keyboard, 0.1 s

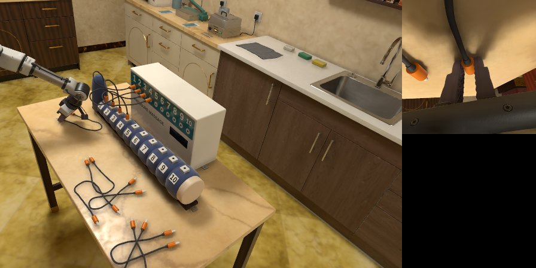R -574 871 1182, -55 82 15, -25 0 -97, 14. Base. Camera 1687, 8 59 80, 99 -13 0

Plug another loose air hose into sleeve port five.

> a3 r3 s2 e1 x14
